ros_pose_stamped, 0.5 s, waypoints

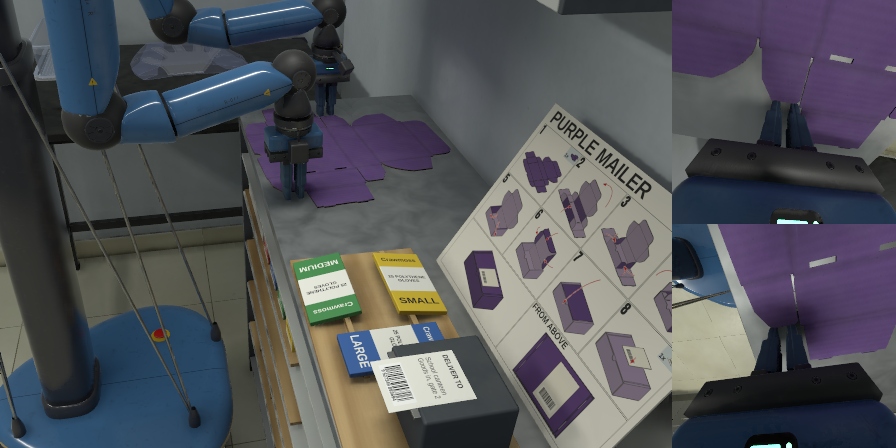R 371 -170 12, 0 -1 -100, 100 6 0, 13. L 510 173 13, 0 1 -100, -100 -6 0, 13. Base. Camera 170 -1210 637, 22 81 -55, 97 -24 4
right_pose: {position: {x: 0.3708, y: -0.1702, z: 0.0122}, orientation: {x: 0.686, y: 0.728, z: -0.004, w: 0.003}}
right_gripper: {position: 0.0127}
left_pose: {position: {x: 0.5101, y: 0.1726, z: 0.0125}, orientation: {x: -0.729, y: 0.684, z: 0.002, w: 0.003}}
left_gripper: {position: 0.0126}
base: {forward: 0.0000, left: 0.0000, turn_left: 0.000}

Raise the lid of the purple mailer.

right_pose: {position: {x: 0.3582, y: -0.1373, z: 0.0340}, orientation: {x: 0.708, y: 0.706, z: 0.000, w: -0.001}}
right_gripper: {position: 0.0523}
left_pose: {position: {x: 0.5395, y: 0.1590, z: 0.0328}, orientation: {x: -0.725, y: 0.689, z: 0.002, w: -0.004}}
left_gripper: {position: 0.0525}
base: {forward: -0.0001, left: -0.0001, turn_left: 0.000}
